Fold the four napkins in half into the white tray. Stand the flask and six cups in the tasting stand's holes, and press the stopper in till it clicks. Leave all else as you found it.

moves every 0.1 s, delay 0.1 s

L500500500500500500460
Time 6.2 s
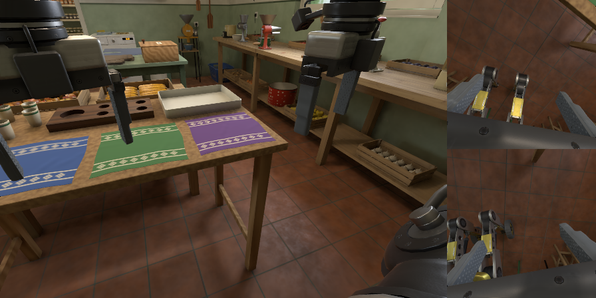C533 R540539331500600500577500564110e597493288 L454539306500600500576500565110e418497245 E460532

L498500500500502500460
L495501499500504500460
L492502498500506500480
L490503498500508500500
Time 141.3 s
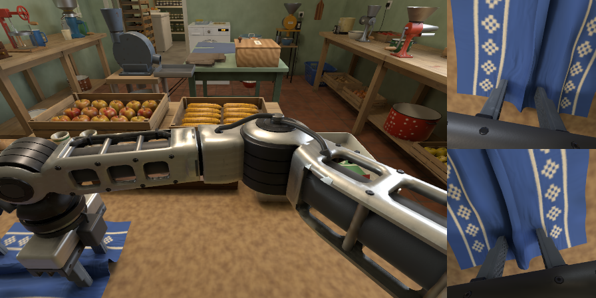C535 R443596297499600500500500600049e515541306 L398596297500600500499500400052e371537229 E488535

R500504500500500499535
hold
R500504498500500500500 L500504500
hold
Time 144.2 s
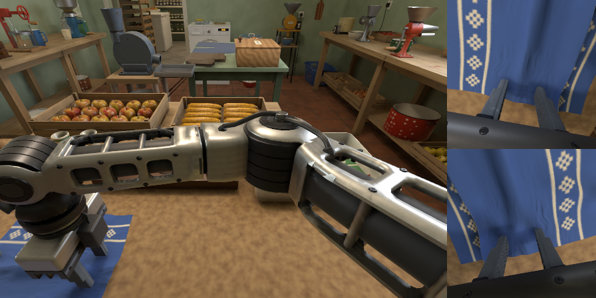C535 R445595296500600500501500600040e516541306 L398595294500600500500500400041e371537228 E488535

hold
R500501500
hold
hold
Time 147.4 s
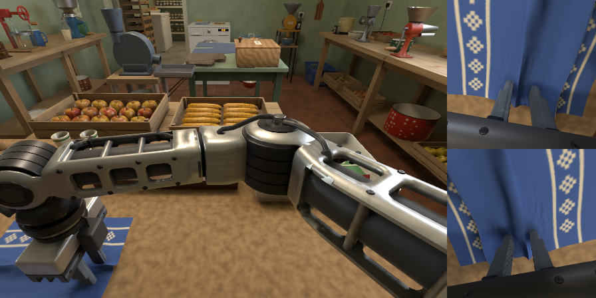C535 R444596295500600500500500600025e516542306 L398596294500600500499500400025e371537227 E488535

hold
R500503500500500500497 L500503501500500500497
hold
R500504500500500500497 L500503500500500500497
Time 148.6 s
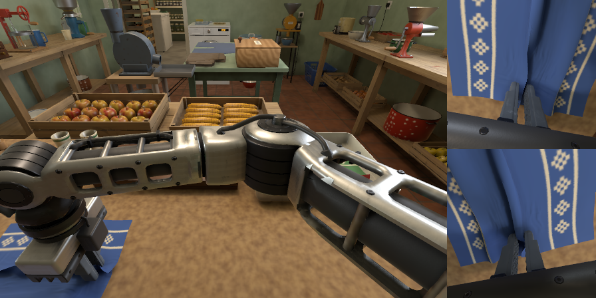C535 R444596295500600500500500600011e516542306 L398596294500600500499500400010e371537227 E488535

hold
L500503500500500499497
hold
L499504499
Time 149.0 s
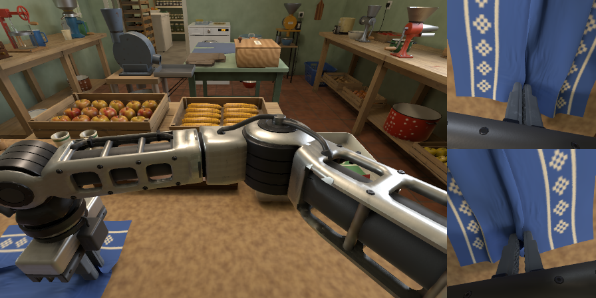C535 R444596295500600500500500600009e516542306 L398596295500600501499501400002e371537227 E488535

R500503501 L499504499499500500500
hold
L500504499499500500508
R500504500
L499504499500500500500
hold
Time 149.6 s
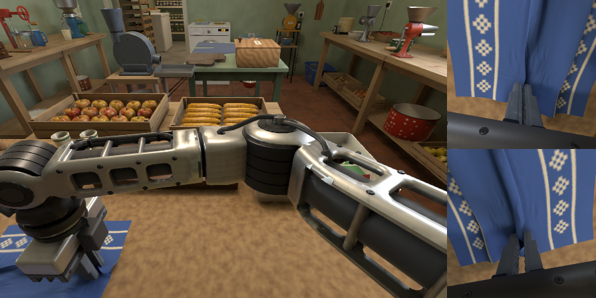C535 R444596295500600500501500600009e516542306 L398596295500600501499501400002e371537227 E488535

hold
R500503501
hold
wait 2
R500504501501500500497 L500504499499500500504
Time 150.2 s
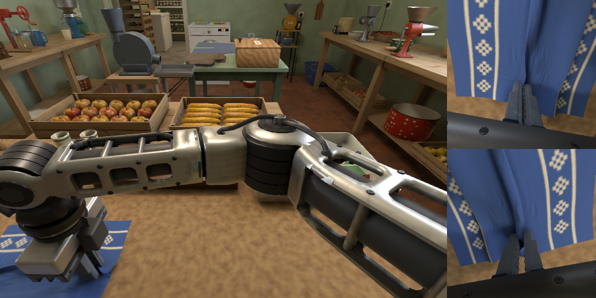C535 R444596295500600500500500600009e516542306 L398596295500600501499501400002e371537227 E488535

R500504501501500500504
R500504501500500500504
hold
hold
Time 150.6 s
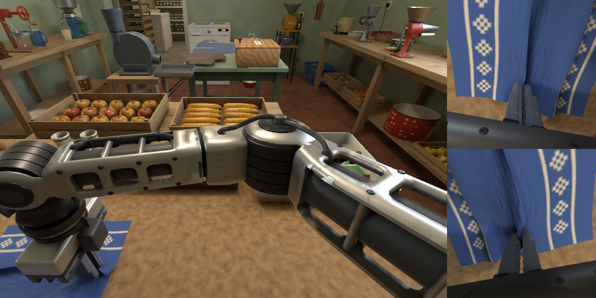C535 R444596295499600500500500600003e516542306 L398596295500600501499501400002e371537227 E488535

R501504502501501499504
hold
hold
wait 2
R501500502500499499500 L499500499499499500500
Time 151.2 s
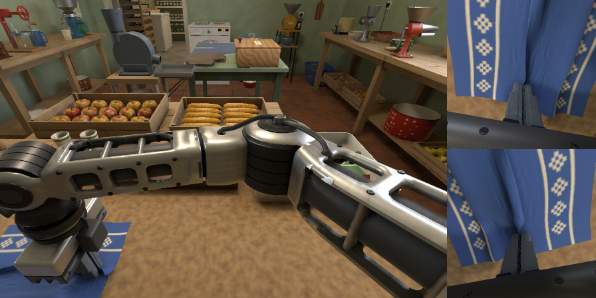C535 R444596295499600500501500600002e516542306 L398596295500600501499501400002e371537227 E488535

R501495502500498499500 L499496500499498499500
R500490501 L500490500
R500485500 L500485500
R500482500 L500481501
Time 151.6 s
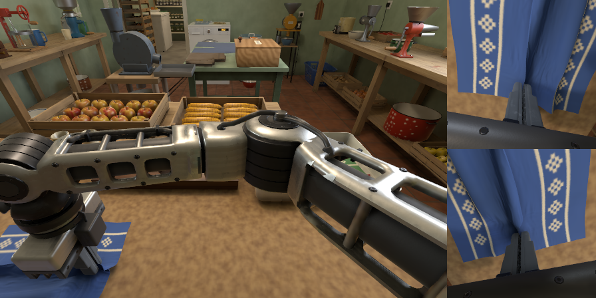C535 R444593295500600500499500600002e516541306 L398593294501600500501500400002e371537227 E488535

R500479500 L500479501
R500478500 L500478501500501500500
R500477500 L500478501
R500477500 L500477501
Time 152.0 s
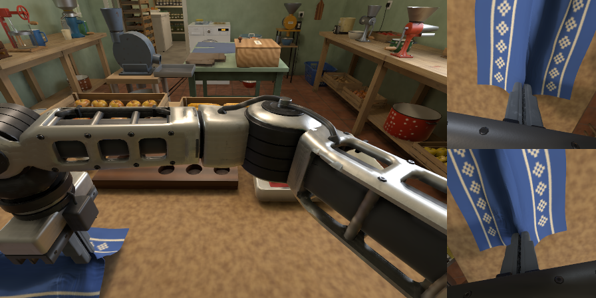C535 R444584295500600500499500600002e515536306 L398584295501600500500500400002e371535228 E488535

R500477500 L500477501
R500478501500501500500e500484499 L500477501
R501478501e501479499 L501478501
R502478502501500499500e501478498 L501478502501500501500
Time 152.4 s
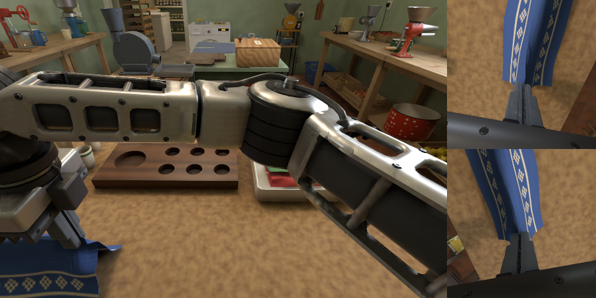C535 R444574296500600500500500600002e515530306 L398574295501600500500500400002e371533229 E488535

R503478503502500499500e502480498 L503478503502501500500
R505478503503500500500e504483499 L505478504503501500500
R506478504504500500500e506481499 L506479505504500500500
R507480505505500500500e506477498 L507480505505500500500
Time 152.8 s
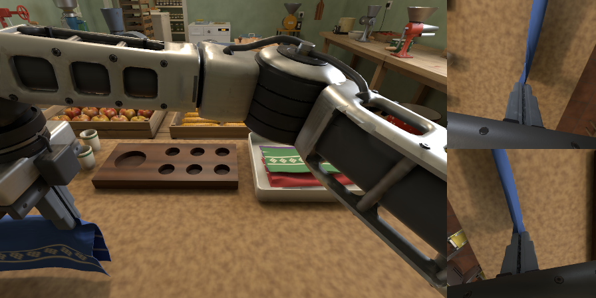C535 R446564297501600504500496600002e516522305 L399564297500600504499504400002e372531231 E488535

R508481505505500500500e508479499 L508481505505500500500
R508483505504500500500 L508483505504500500500
R506486504504500500500 L506486505504500500500
R505489504503500500500 L504489504504500500500
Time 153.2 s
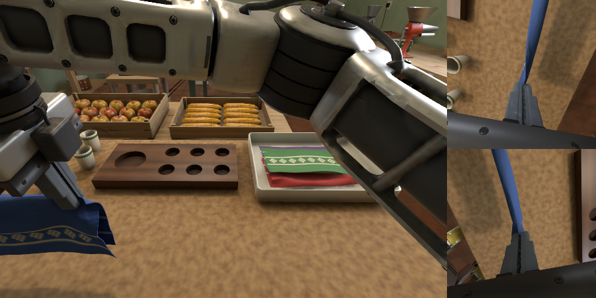C535 R449556299500599511500489599002e519514305 L403556299500599510499510401002e372529233 E488535

R504491503503500500500e504489498 L504492502
Re503492498 L503496501501500500500
hold
hold
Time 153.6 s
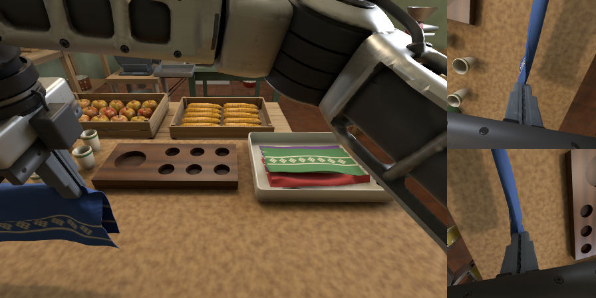C535 R451553300500599514500486599002e521510304 L404553300500599514500514401002e372528234 E488535

R500500500
L500500500
hold
hold
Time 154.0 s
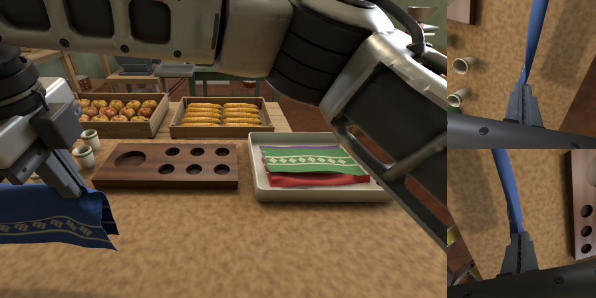C535 R451553300500599514500486599002e521510304 L404553300500599514500514401002e372528234 E488535

hold
hold
hold
hold
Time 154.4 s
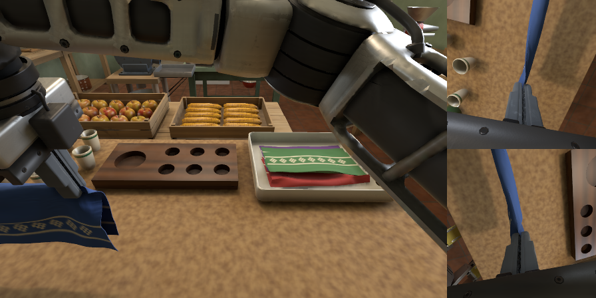C535 R451553300500599514500486599002e521510304 L404553300500599513500513401002e372528234 E488535

hold
hold
hold
hold
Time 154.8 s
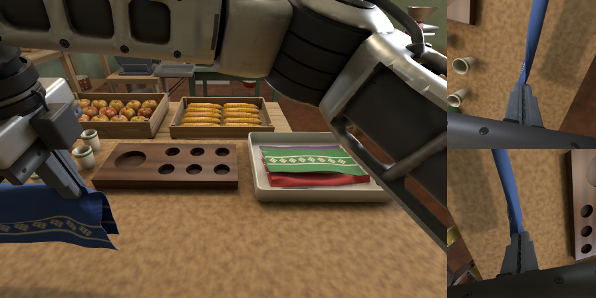C535 R451553300500599514500486599002e521510304 L404553300500599513500513401002e372528234 E488535

hold
hold
hold
B500500493
B500500480
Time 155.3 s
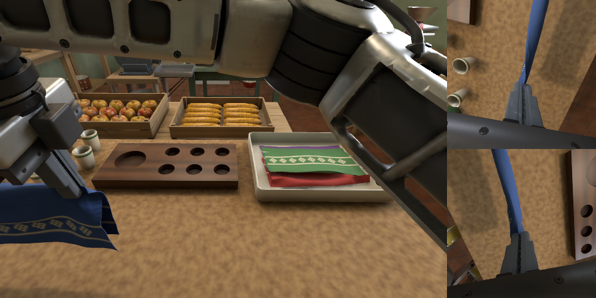C535 R451553300500599514500486599002e521510304 L404553300500599513500513401002e372528234 E488535

B500500464
R501500501 L501500501 B500500450
R501500501500501500500 B500500440
L501500501 B500500433
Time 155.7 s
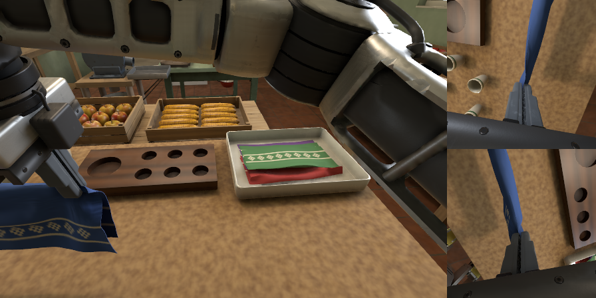C535 R451553300500599514500486599002e519510305 L404553300500599513500513401002e372528231 E488535

B500500431
B500500434
B500500441
B500500452
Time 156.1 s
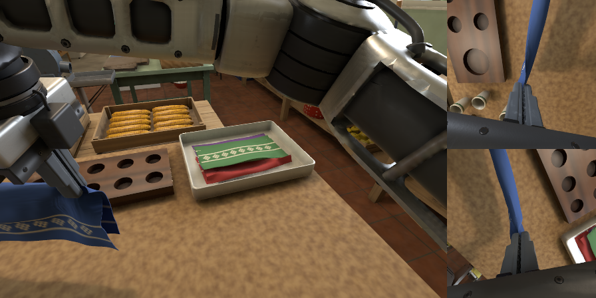C535 R451553300501599514501486599002e519510305 L404553300500599513500513401002e372528232 E488535

B500500466
L499500499 B500500482
hold
R499500499 L499500499
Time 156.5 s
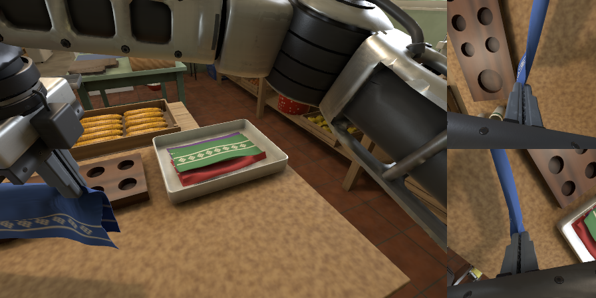C535 R451553300500599514500486599002e521510304 L404553300500599513500513401002e372528234 E488535

hold
hold
hold
hold
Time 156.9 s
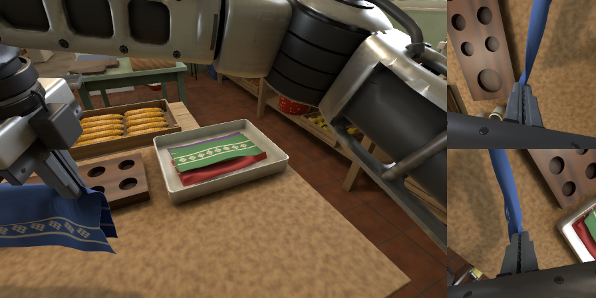C535 R451553300501599514500486599002e520510304 L404553300500599514500514401002e372528234 E488535

hold
hold
hold
hold
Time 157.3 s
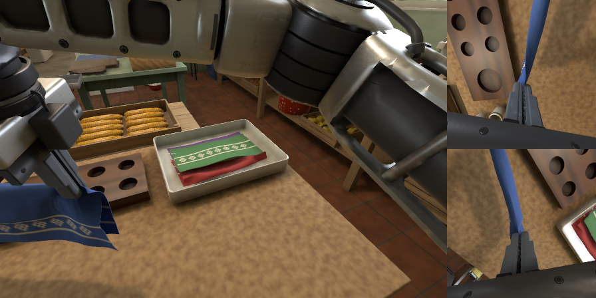C535 R451553300501599514500486599002e521510304 L404553300500599513500513401002e372528234 E488535

hold
R503500503500499500500 L503500502501499500500
R507500506500498500500 L507499505501498500500
R510499509501498501500 L510499507501498500500
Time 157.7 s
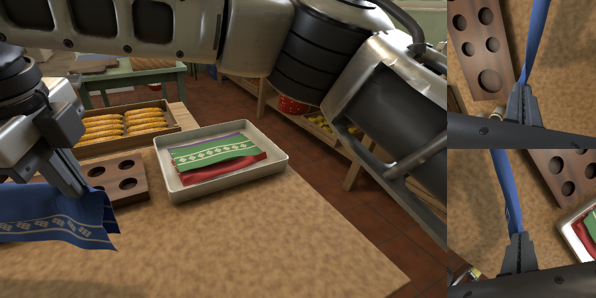C535 R452553301501599514499486599002e521510304 L405553300500599514501514401002e372528234 E488535

R511499512501498501500 L511499508501498500500
R512499513502498500500 L513499509502498500500
R514499514502498499500 L514499511502498500500
R517498515502497500500 L516499512502497500500
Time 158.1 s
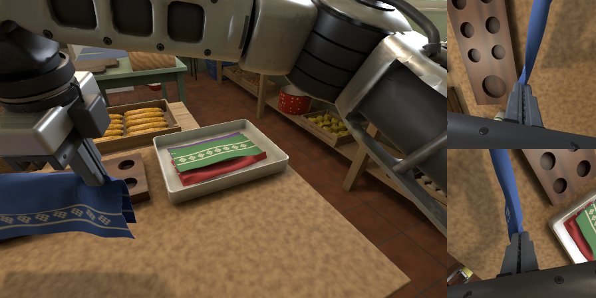C535 R457553306499599516496483599002e527510307 L410552304500599516504516401002e374527239 E488535

R518498518502497500500 L518498513502497500500
R520498520502497500500 L520498514503497500500
R521499520502497500500 L521498516503497500500
R522498522503497500500 L523498517503497501500
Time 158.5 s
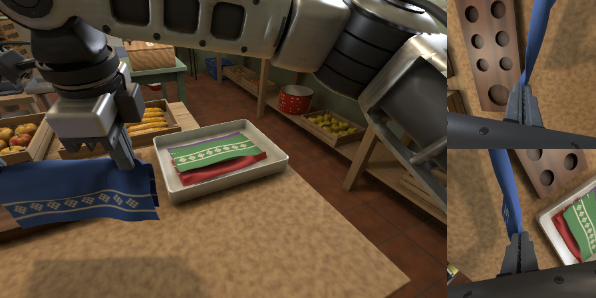C535 R465552314498598519492481598002e535511310 L418552310499598520508520402002e376526246 E488535

R523498523503497500500e525499504 L523498517503496501500
R524498523503496500500e526499503 L523498517503496500500
R523498523503496500500e526501503 L524498517503497500500e514492521
R523498523503496500500 L524498517503497500500
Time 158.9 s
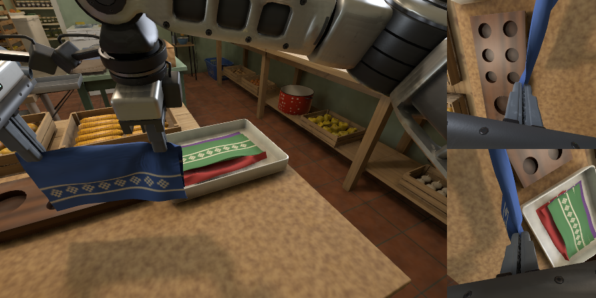C535 R475551324497597524486476596002e546511312 L429551318497597523513524404002e381524256 E488535

R523498523503497500500 L524498517503496500500
R523499523503497500500 L524499517503496501500
R523498524503496500500 L524498518503496501500
R522498524503496501500 L523498519503497500500
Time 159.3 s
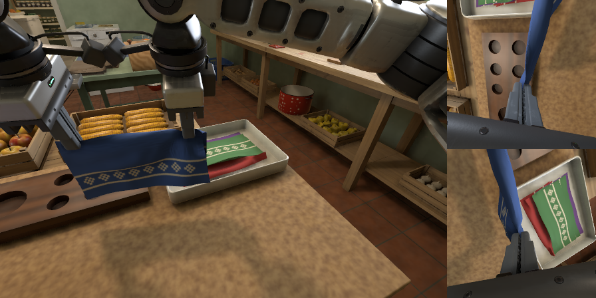C535 R485550334495596527481472594002e557513313 L439550325494596527519528406002e388521265 E488535

R521498525503497501500 L522499519503497500500
R520500526503497501500 L521499520503496501500
R519500527503496501500 L520499521504496501500
R517500528504496501500 L519500522504497501500
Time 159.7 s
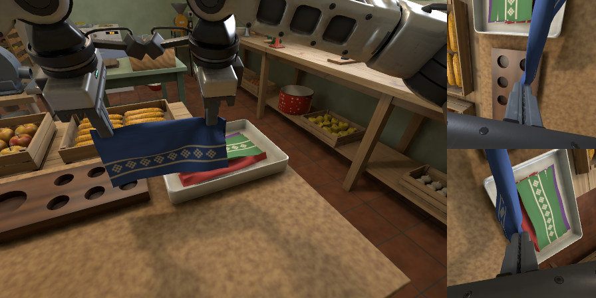C535 R494550345492595531477468592002e566515313 L449550334492595531524532408002e397520274 E488535

R516500528504497501500 L517501523504497501500e521494513
R516500529503497501500e510502498 L517501524504496501500
R516500529504497501500e510501498 L517500523504496501500
R515500529504496501500 L517500523504497501500
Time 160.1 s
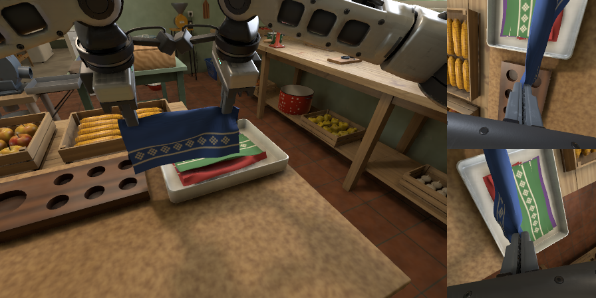C535 R501550358489593535472463589002e571517312 L457550344489593536528537412002e407517280 E488535

R516501529504496501500 L517500523503497501500
R516501529504497501500 L518501524503496501500
R516500529504497501500 L518501524504496501500
R513501528503497501500 L515502523504497501500
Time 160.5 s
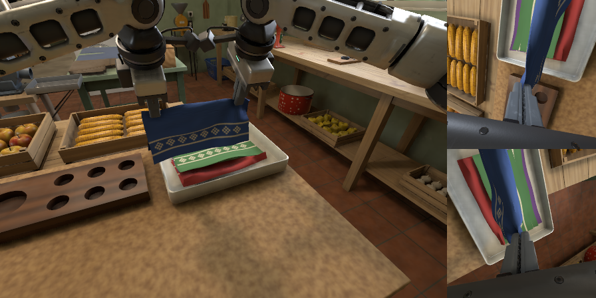C535 R508550371485591540468458585002e575519312 L464550355485591539532542415002e418517286 E488535

R511503527503497501500 L513503522504498501500
R509505524503498501500 L511505521503498501500
R507506522503498501500 L508506520503498501500
R504508520503499501500 L505507518502499501500
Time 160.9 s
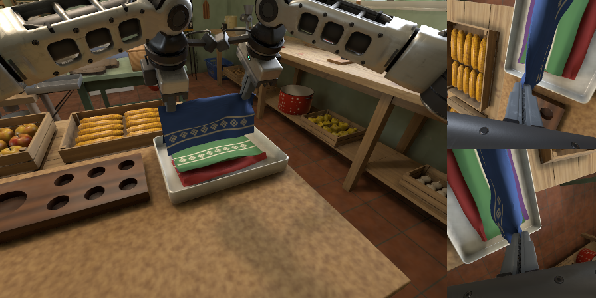C535 R513552382482589543466454582002e575522312 L470552364482589543535546418002e429517289 E488535

R502508518502499501500 L503508516502499501500
R501508515 L501509515
R500509513502500501500 L500509513502500501500
R499508511 L499508511
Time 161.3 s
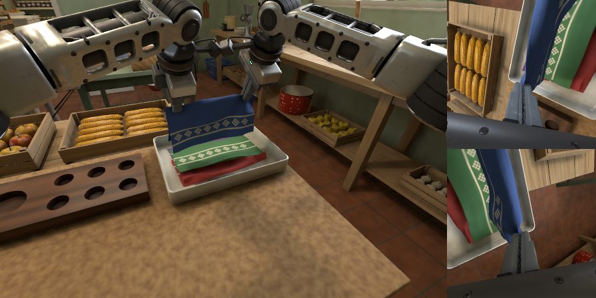C535 R513556390480587544465451580002e572524314 L471556371481587545535549420002e436520291 E488535

R499507509 L499507509
R499504505 L499504505501500500500
hold
hold
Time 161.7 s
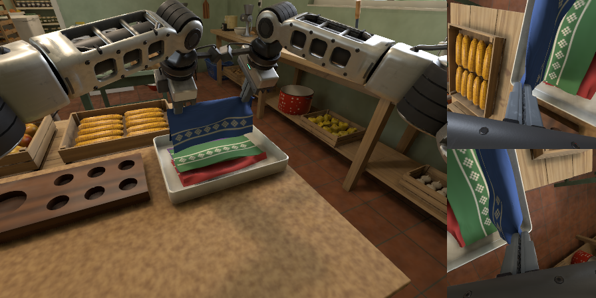C535 R513558393480587546465450580002e570526314 L470558374480587546535550421002e439522292 E488535

hold
hold
hold
hold
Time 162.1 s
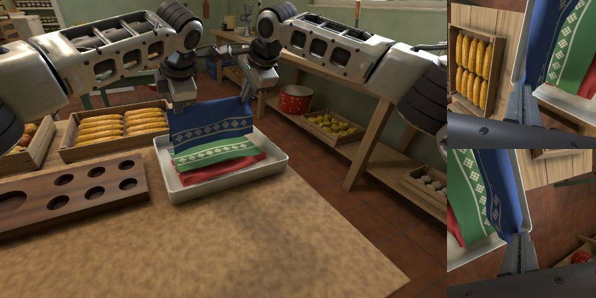C535 R513558393480587546465450580002e570526314 L470558374480587546535550421002e439522292 E488535

hold
hold
hold
hold
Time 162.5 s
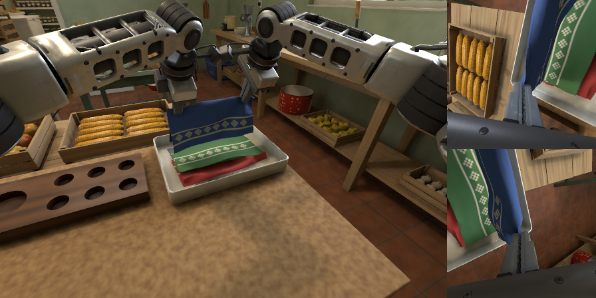C535 R513558393480587546465450580002e570526314 L470558374480587546535550421002e439522292 E488535

hold
hold
hold
hold
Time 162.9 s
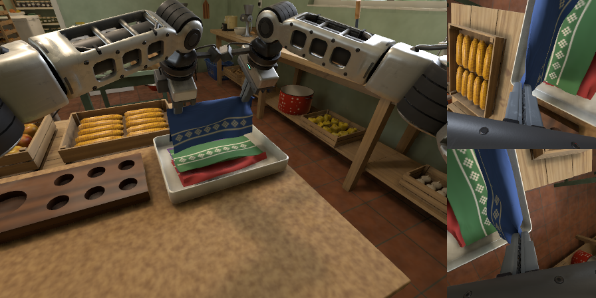C535 R513558393480587546465450580002e570526314 L470558374480587546535550421002e439522292 E488535

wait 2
R500502500 L499502500
R499505500 L499505500499500500500
R498508500 L498508500
R498509500499500500500 L499509500499500500500
R499510499e499499501 L498510499
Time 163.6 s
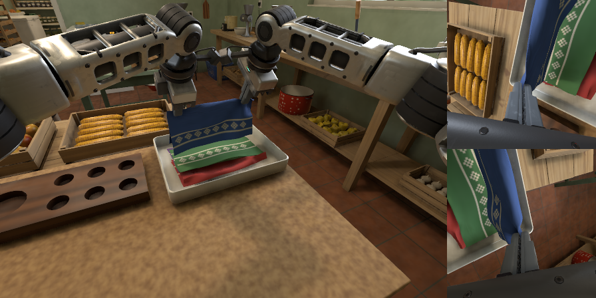C535 R513560393480587546466450580002e570527314 L470560374480587545535549420002e438523292 E488535

R500511497499500499500e500500501 L499511497498500499500
R502511494498500499500 L501511494
R503511492497500499500 L503511492497500499500
R505511490497500499500 L504512490496500499500
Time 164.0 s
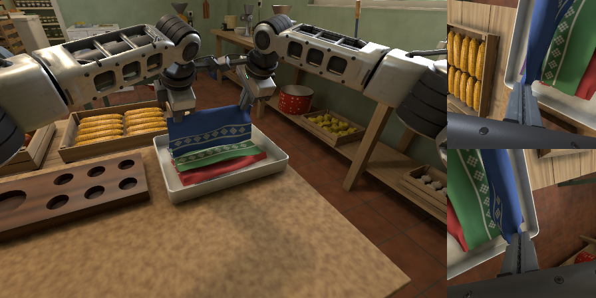C535 R513564391481588544465452581002e571527314 L470564373481588544535547419002e437525292 E488535

R505512489497500498500 L505512489496500498500
R505512489496500498500 L505511488497499498500e495500500
R505511489496500498500 L504511488497499499500e496500500
R505511488496500499500 L504511489497500499500
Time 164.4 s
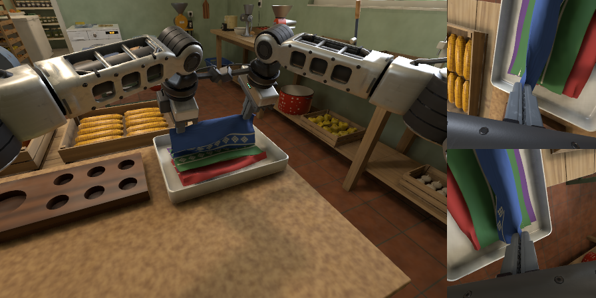C535 R515569387483590539464457583002e573529314 L472569368483591539536542417002e435526292 E488535

R505512489497500499500 L505512489496500498500
R505512489497500499500 L505512489496500498500
R505512489496500498500 L505512488496500499500
R505511489496500498500 L505511488497500499500
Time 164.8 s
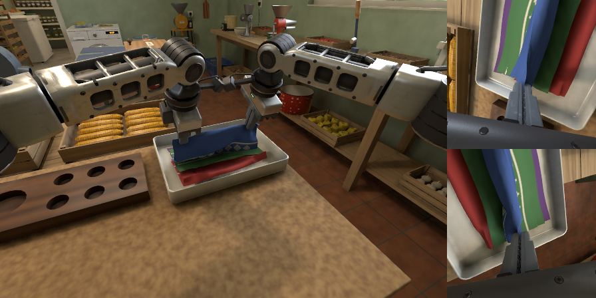C535 R517574382485593535463462585002e577531313 L474574363485593534537537415002e433528292 E488535

R505511488497500498500 L505511489497500499500
R505512488497500499500 L504511489496500498500
R505512489496500499500 L505512489496500498500
R504512489496499498500 L505512489497500499500
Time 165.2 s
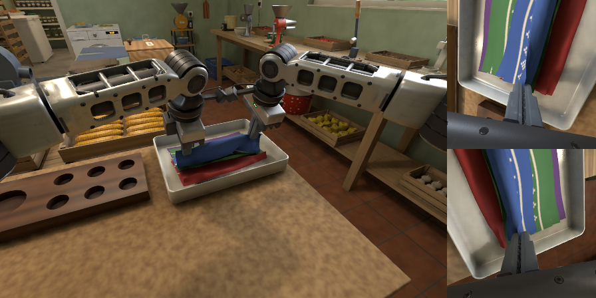C535 R519579377487595530463467587002e579533312 L476579358487595529538532413002e432531292 E488535

R505511489497500498500 L505512488497500499500
R505511489497500499500 L504511489496500498500
R505511489496500499500 L504510490496500498500
R504510490497500499500 L504510490497500499500
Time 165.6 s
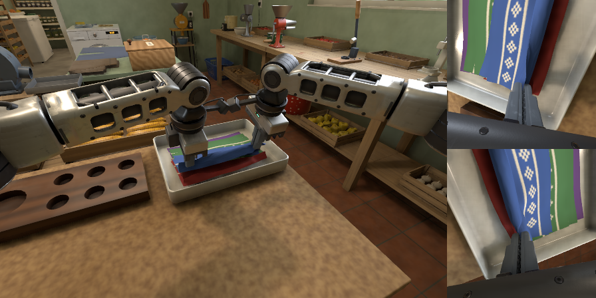C535 R521584372489596525462473588002e582535311 L478584353489596524539526412002e431534292 E488535

R504508492497500499500e505499498 L504509491498500499500
R503507493498500499500 L503507493498500499500
R502506494498500499500 L503506494498500499500
R502506495498500499500 L502506494498500499500
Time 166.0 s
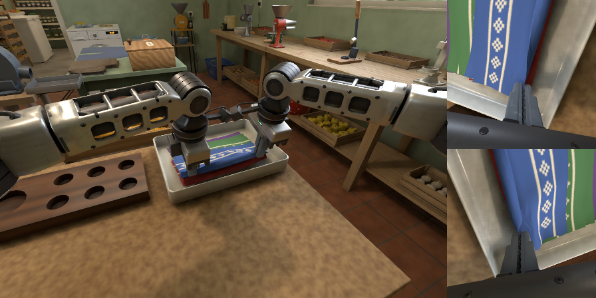C535 R523588368491597521461477589002e583535310 L480588350491597521539523411002e430536292 E488535

R502504496 L502505495
L501502498499500500500
R501501499
hold
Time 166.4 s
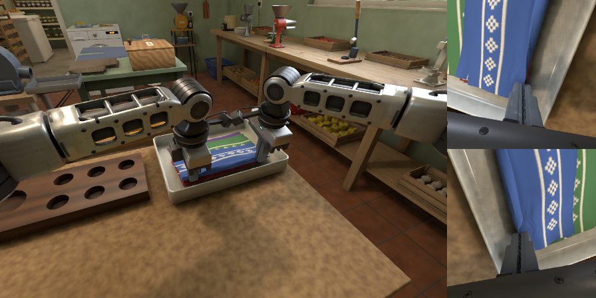C535 R524590366491598519461479590002e584536310 L481590348492598519539520410002e429538292 E488535

R500500500 L500500500
hold
R500500500500500500514 L500500500500500500515
hold
hold
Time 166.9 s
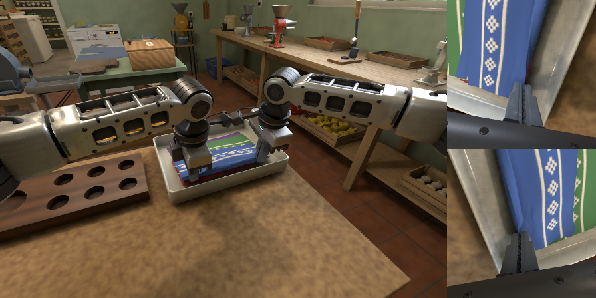C535 R524590366491598519461479590002e584536310 L481590348492598518539520410004e430537292 E488535

hold
hold
hold
hold
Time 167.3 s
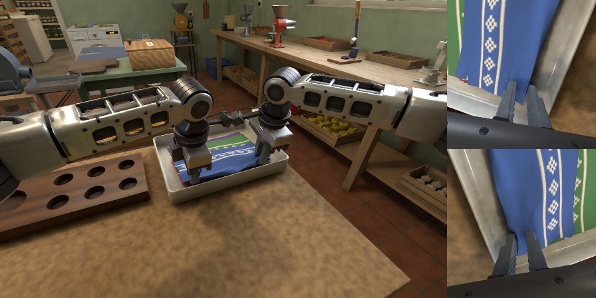C535 R524590366491598519461479590016e584536310 L481590348492598518539520410017e430537292 E488535

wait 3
R500496500 L500497499
R501492499499500499500 L501493498501500500500
R501487497 L502488497
R501485496500500500500 L502485496
